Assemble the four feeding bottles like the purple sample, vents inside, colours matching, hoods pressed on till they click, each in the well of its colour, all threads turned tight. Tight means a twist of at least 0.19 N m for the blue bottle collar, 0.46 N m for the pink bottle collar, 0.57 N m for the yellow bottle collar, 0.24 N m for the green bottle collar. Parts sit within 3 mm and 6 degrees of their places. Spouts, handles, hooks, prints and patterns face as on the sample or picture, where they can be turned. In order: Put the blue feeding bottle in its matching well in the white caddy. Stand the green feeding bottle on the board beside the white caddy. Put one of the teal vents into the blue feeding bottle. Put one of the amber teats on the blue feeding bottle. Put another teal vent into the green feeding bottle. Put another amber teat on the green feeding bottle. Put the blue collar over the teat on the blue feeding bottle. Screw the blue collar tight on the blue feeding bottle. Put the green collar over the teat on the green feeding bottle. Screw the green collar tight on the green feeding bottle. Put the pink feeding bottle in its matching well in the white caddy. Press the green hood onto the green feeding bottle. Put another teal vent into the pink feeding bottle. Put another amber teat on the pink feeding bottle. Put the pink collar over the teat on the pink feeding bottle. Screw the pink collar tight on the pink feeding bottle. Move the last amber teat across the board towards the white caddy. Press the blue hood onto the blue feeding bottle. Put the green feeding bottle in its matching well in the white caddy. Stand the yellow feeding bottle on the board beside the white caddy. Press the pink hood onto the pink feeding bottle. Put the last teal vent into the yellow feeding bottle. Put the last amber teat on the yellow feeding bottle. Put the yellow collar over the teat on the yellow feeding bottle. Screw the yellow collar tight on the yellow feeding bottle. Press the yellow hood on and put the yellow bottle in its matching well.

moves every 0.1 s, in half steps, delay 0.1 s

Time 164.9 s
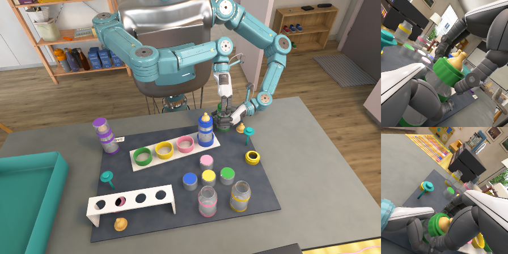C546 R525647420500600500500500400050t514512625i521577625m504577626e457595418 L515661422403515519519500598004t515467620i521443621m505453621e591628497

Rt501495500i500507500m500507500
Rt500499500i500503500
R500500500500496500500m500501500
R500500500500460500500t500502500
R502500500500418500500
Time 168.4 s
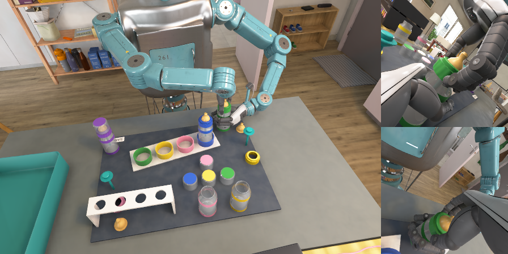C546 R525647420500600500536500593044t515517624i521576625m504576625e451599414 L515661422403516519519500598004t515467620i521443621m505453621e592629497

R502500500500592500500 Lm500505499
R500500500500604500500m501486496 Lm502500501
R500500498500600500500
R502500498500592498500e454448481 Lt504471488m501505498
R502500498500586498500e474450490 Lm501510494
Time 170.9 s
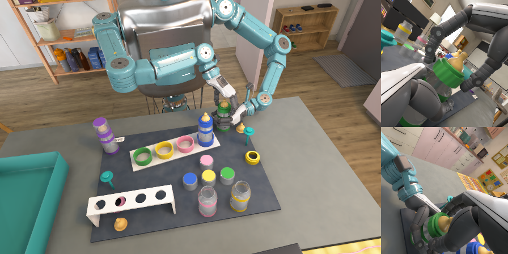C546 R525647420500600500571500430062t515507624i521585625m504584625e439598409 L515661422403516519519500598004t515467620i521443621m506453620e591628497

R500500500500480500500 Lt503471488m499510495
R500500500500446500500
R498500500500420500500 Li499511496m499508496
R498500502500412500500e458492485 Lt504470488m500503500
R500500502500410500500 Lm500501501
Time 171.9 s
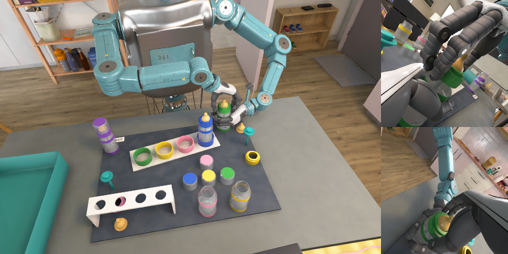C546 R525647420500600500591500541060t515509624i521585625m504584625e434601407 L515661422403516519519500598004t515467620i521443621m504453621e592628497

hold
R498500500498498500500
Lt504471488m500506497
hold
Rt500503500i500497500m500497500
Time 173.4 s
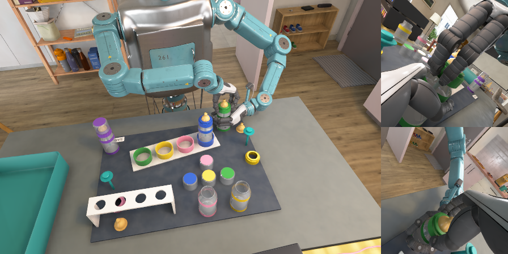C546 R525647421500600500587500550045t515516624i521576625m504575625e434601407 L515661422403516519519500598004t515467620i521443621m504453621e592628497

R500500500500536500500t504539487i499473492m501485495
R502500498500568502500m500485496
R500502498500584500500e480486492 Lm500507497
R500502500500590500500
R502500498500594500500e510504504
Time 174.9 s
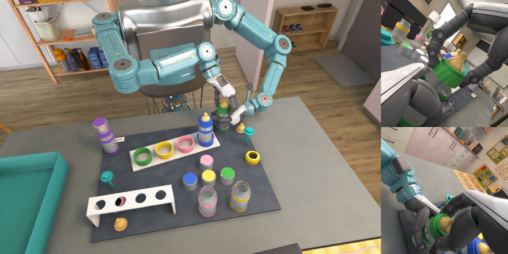C546 R526647420500600500566499425043t506517623i523573625m505576626e441600410 L514661422404515522522499598005t515466620i522442621m504450623e591628496

Rt498500500i500501500m500501500 Lt501501500i499500500m499502498
Rt499499500i500502500m500502500 Lt501501500i499500500m499501499
Rt500499500i500502500m500503500 Lt500500499i500499499m499499499
Rt500499499i500502500m500503500 Lt500500499i500498500m499498500
Rt503494500i499507500m500506500 L500500500498498500500t499506502i500489502m498486502
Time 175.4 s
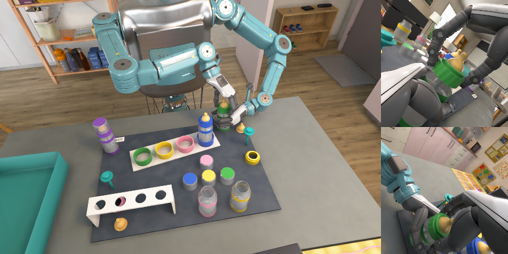C546 R525647420501600499564499423048t504513624i524575625m505578626e441600410 L515661422403516520520499598011t516471620i521439621m503450621e591628497

Rt508492500i498511500m499508500 Lt499516504i500478504m498475503
Rt509495501i498508500m499505500 Lt499525504i500468503m501473503
Rt507499501i499503500 Lt500522502m502475502
Rt504502501i499500500 Lt500512501i500490500m503484501
Lt500503500i500501500
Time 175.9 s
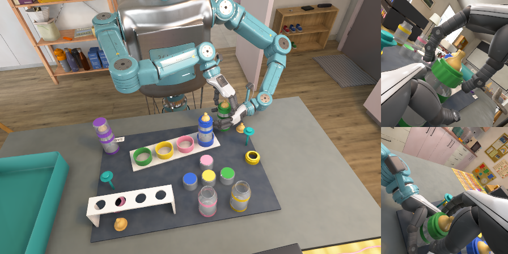C546 R525647420500600500564499423062t513507624i522585625m504585626e441600410 L515661422403516519519500598068t515495624i521407625m503419625e591629497

Rt502501500 Li500505500
Li500505500
R500496500 L504498500500500498500
R500482500 L518492498500500492500e504496508
R496460498498498500500 L532484493498500486500e510486514
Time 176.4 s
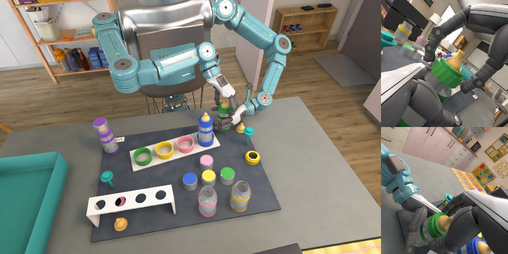C546 R525647420500600500564499423061t515509624i521585625m504585626e441599410 L515661422403517519519500598068t515496624i521412625m504413625e592628498

R486432492492496496500 L546476491496500476500t500499500e518470516
R474412484486494492500 L552466491493500468500t500498500e524458516
R462402477480492486500 L546464493491500464500e526450514
R453404467478492482500 L538464493491500462500e526442508
R451410455478494478500 L534462493493500460500e524440504
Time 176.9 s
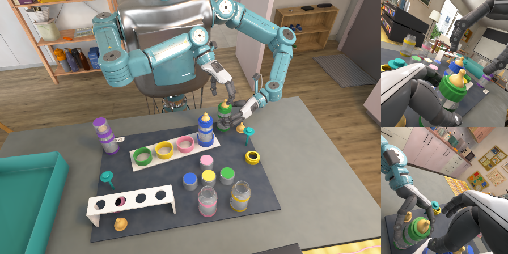C546 R519626416508599488567486427061t515509624i521585625m504585626e431588405 L527654420411542517519501598067t515494624i521413625m504413625e598617501

R453422441480498476500 L528452494493500462500e520440504
R455440425484502476500 L520428496493502464500
R458460409488506478500 L510412492491504464500
R466488397494510482500 L498420474491506464500
R476510392498512488500e446526499 L489444448491506464500
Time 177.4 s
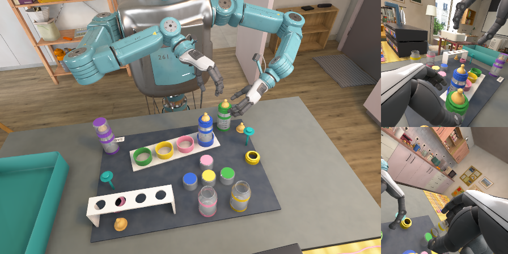C546 R508610397527592473561462431061t515509624i521585625m504585626e409588403 L533638417430570514521502598067t515494624i521413625m504413625e601603499

R484528390502512492500e466524501 L483480420491504464500
R490538392504512496500e482524500 L480510404491504464500
R496544394506512500500e498522500 L480528396491506466500
R498548398508510504500e512518500 L480536394491506466500
R502552400508510508500e522514502 L480538394489504466500
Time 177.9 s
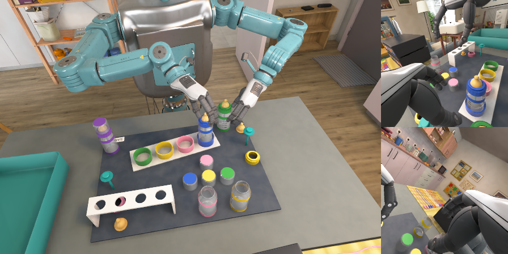C546 R504618368528592473552462423061t515509624i521585625m504585626e406593403 L529638395456589511527502596067t515494624i521413625m504413625e592604472

R504554400508508510500e536512501 L478540396489504466500
R506556400510508512500e550508501 L478542396489504468500
R506556402510506514500e564506503 L480546398491504468500
R508552408510504514500e576504507 L482548406491504468500
R509546416508504514500 L483548418491504470500
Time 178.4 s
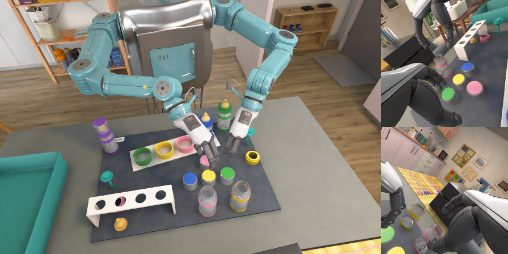C546 R504633342516597480550475417061t515509624i521585625m504585626e420595403 L524648368484599504531501595067t515494624i521413625m504413625e573604450

R507534436506502512500 L487546444492504476500
R507524458504502508500 L493538468494504482500
R506512480502500504500 L498524488
hold
L500504500
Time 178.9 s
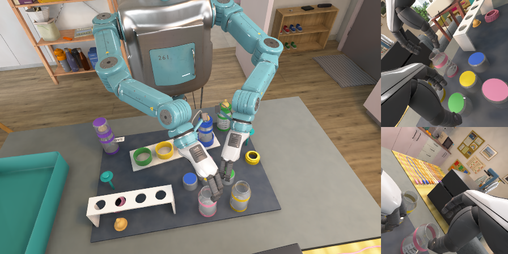C546 R505640330509599485550483415061t515509624i521585625m504585626e435596407 L523657357500600500533500594067t515494624i521413625m504413625e563605444

hold
hold
hold
hold
R500498502
hold
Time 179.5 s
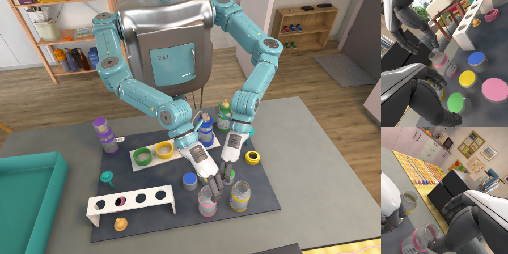C546 R505640330509598485550483415061t515509624i521585625m504585626e434596407 L522657357500600500533500594067t515494624i521413625m504413625e563605444

hold
hold
R500510500t500502500i500499500m500499499 L506492510t500497500i500503500m500501500
R500522500t501511500i500493500m500496499 L512480522t501487500i500509500m500504500
R502536500t500502500i500498500m500498500 L525460542t500495500i500503500m500502500
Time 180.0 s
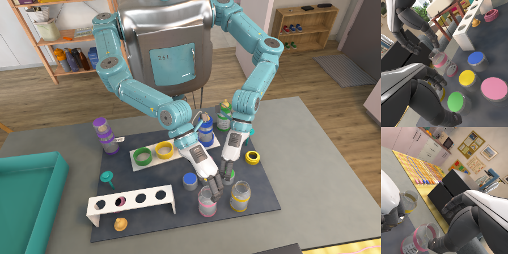C546 R505642330509598485550483415057t515511624i521583625m504584625e434597407 L524656359500600500533500594061t515491624i521416625m504414625e566605446

R502542500t500510500i500493500m500496500 L533446557t500501500i500499500e565470541
R500534500t499497500i500501500m500499500 L539438567m500499500
R500524502t500498500 L539436569
L539436569
L537440563
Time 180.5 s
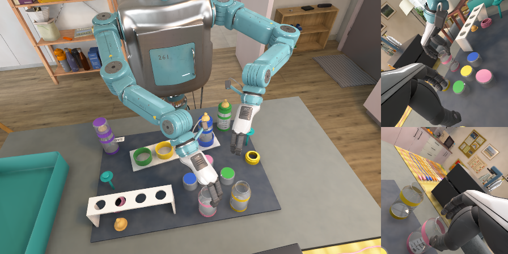C546 R505649330509598485550483415053t515513624i521581625m504581625e436600408 L534640375500600499533501594062t515491624i521415625m504415625e583597458

Rt500499500 L529452550
L519470532
L508486516
hold
hold
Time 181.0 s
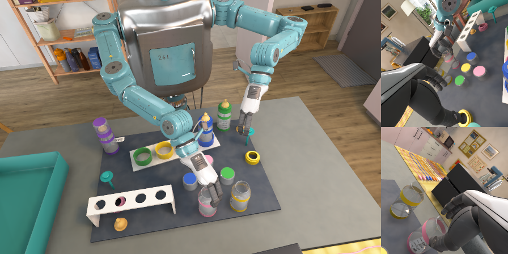C546 R505649330509598485550483415053t515513624i521581625m504581625e436600408 L538633383500600500533500594062t515491624i521415625m504415625e589595465

hold
Rt500505500i500495500m500495500
hold
Rt500505500i500495500
Rt500504500i500495500m500495500
Rt500504500i500495500m500495500
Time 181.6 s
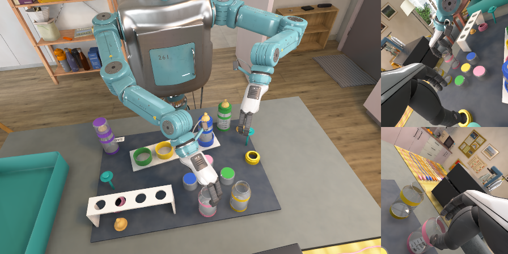C546 R505649330509598485550483415043t515518624i521575625m504576625e436600408 L538633383500600500533500594062t515491624i521415625m504415625e588594464

Rt500504500i500495500
Rt500501500i500495500m500495500
Rt500499500i500499500m500495500
Rt500505499i500498500m500499500
Rt501514497i500494498m500499499
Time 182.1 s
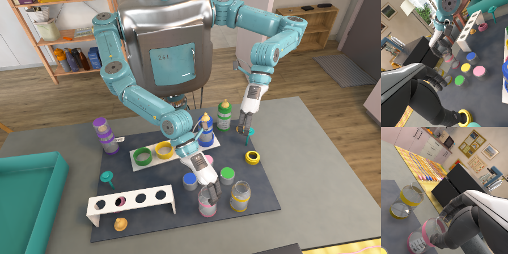C546 R505649330509598485550483415038t515518625i521571625m504570625e436600408 L538633383500600500533500594062t515491624i521415625m504415625e588594464

R500502500t501521495i500489497m500497498
Rt501520496i500488497m500495498
R500492500i499487497m500493498 L498504494
R500476498 L492512484
R498450506502502500500 L479526466
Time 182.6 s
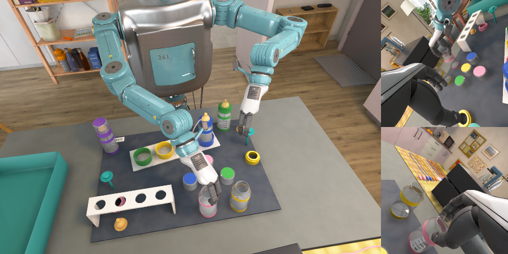C546 R505647330509598485550483415034t515521624i521570625m504571625e435599407 L537634382500600500533500594062t515491624i521415625m504415625e587595463

R494426522504502502500t502519495 L467540445
R485424546506500502500e442458479 L459552431e445516443
R475444574506500502500e422466477 L457560425
R468470597506500504500e412480484 L457562427
R466490607506500502500e420492489 L459566431
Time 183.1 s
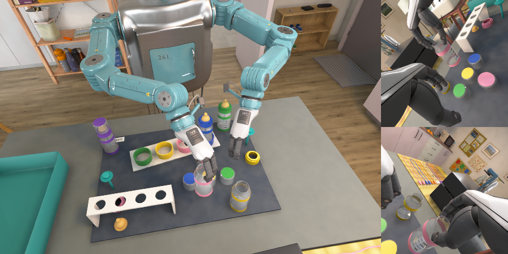C546 R501632345507599489550487414034t515521624i521570625m504571625e419591403 L527647365500600500534500594062t515491624i521415625m504415625e573600450

R466500609508500502500e432498495 L469560447
R468504609508500502500e442498499 L483546468498498498500
R468504609508500504500 L494530486
R468504609
R468508607506500502500 L500504498500500500500
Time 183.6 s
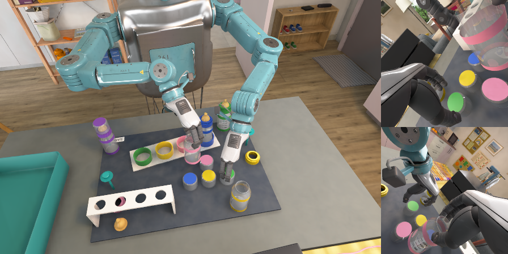C546 R493632373505600493550491414034t515522624i521570625m504571625e404591403 L523658357500600500533500594062t515491624i521415625m504415625e563605444

R468516603508500504500e474502502
R475522584508500504500e484504502
R485528554e492510502
R492524526504500502500
R498514510
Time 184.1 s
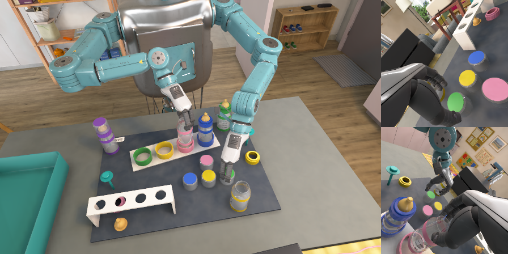C546 R487637391504600497550495413034t515522624i521570625m504571625e400593404 L523658357500600500533500594062t515491624i521415625m504415625e563605444

R500504502
hold
hold
R500508500502500500500 L500512502
R500518500 L500526502
R500520500 L500540500
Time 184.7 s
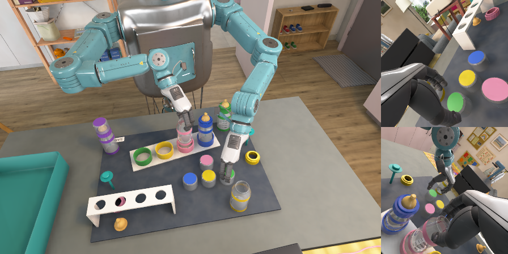C546 R487639392504600498550497413034t515522624i521570625m504571625e400594404 L523660357500600500533500594062t515491624i521415625m504415625e563606444

R500516500 L500544498
R502512496 L500540500
R504512492 L500528500
R500516500494500496500 L500514500
R494520510488500494500
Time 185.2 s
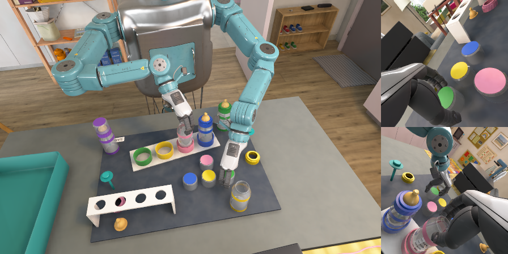C546 R488643391504600498550497413034t515521624i521570625m504571625e400597404 L523669357500600500533500594062t515491624i521415625m504415625e560610445

R490522518484500492500
R492522518484500492500
R494516512490500494500
R498506504
hold
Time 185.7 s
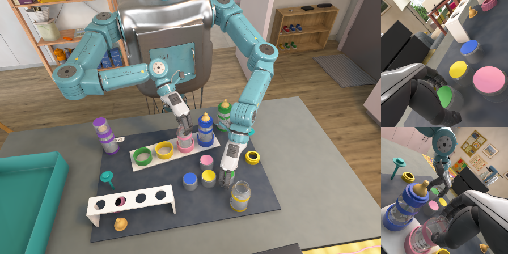C546 R486648394509599487549484414034t515521624i521570625m504571625e397601405 L522669357500600500533500594062t515491624i521415625m504415625e560610445

hold
Rt501510498i500494499m500497499 Lt500494500i500506500m500505500
Rt500501500i500499500m500499500
Rt500499500i500501500m500501500 Lm500505500
Rt500499500i500502500m500502500 Lt500496500i500505500m500505500
Rt500499500i500502500m500503500 Lt500496500i500505500m500505500
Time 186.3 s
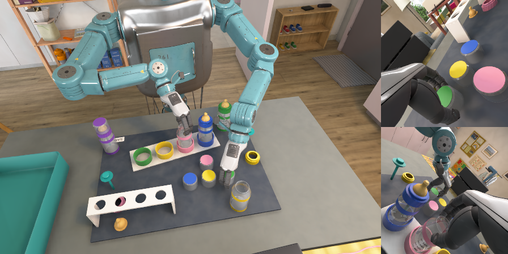C546 R486648394509599487549485414037t515519624i521571625m504572625e397601405 L523669357500600500533500594050t515486624i521421625m504420625e560610445

Rt500498500i500503500m500503500 Lt500496500i500505500m500505500
Rt500492500i500508500m500508500 Lt500501500i500499500m500505500
Rt500491500i500508500 Lt500499500i500501500m500501500
Rt500494500 Lt501485498i499509499m500504499
Rt500498500i500503500 Lt502469493i499519496m500508498
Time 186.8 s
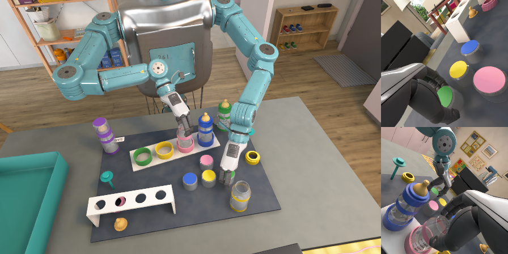C546 R486648394509599487549485414054t515511624i521580625m504580625e397601405 L523669357500600500533500594046t515485624i521424625m504424626e560610445

Rt500501500 Lt504460487i499525493m500512496
Lt503463488m501513496
R500492500 L500492502t504462487i499527492m501516495
R500474500 L500478502500502500500
R494452496e496466496 L500458514500506500500
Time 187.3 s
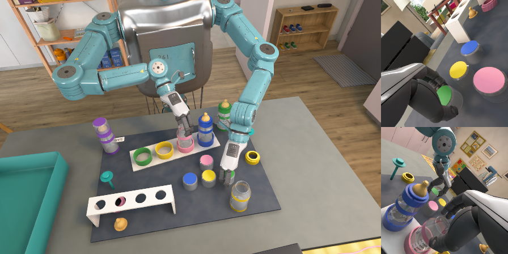C546 R486645394509599487549485414054t515512624i521581625m504581625e397600405 L522667357500600500533500594040t515481624i521426625m504425625e561609445

R486432488502498502500e482452496 L503442538500510500500
R464438473502496502500e458456507 L501432562500514500500
R435462451504494504500 L501432578500516502500
R413490436506494504500 L499436586502516502500
R407504430506492504500 L502440590502516500500e561468547
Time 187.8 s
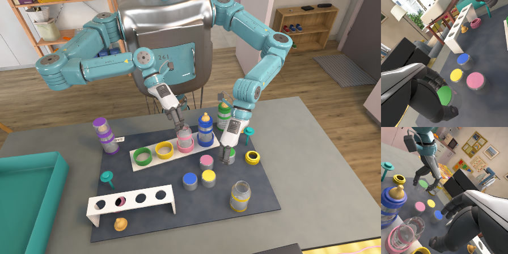C546 R473634385507599491553488416054t515512624i521581625m504581625e383592408 L523651373500600499544501590040t515481624i521426625m504426625e577603453

R409508432504492504500 L502440590502514500500
R409508432504494504500 L502440592502514500500
R409510432504494504500 L502440590502516500500
R409510430504492504500e453492533 L502442590502516500500
R409510430504492504500 L502442590502516500500
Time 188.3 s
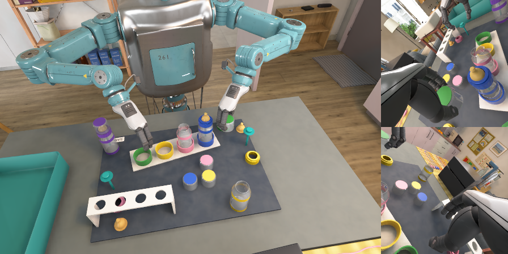C546 R449636368504600495559494419054t515512624i521581625m504581625e365592419 L524635396501600499556500583040t515481624i521426625m504426625e590596466

R409508432504494504500 L502442590502516502500
R409514434504494506500 L502452590502518502500
R413520434504492506500 L502472590502520500500
R429526447502492504500 L501498574502520500500e521492548
R455530467502494504500 L501520542502514500500
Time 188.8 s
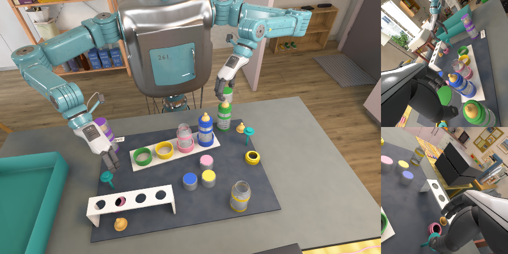C546 R426641351501600500564499423054t515512624i521581625m504581625e361593422 L525626419500600499568500573040t515481624i521426625m504426625e597591480

R478524484 L500522514502508500500
R494514494 L500514502
L500504500
hold
hold
